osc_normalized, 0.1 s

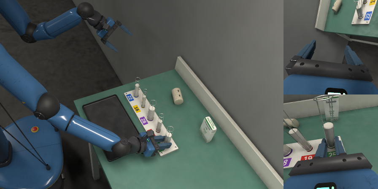R 721 -471 883, 93 9 -36, 13 -99 8, 27. L 639 15 1055, 71 -25 -66, -71 -21 -67, 94. Camera 367 -1010 1924, 24 60 -76, 96 -28 8

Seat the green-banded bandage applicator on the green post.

[0.000, 0.000, 0.000, 0.000, 0.000, 0.000, 0.12, 0.000, 0.000, 0.000, 0.000, 0.000, 0.000, -1.00]
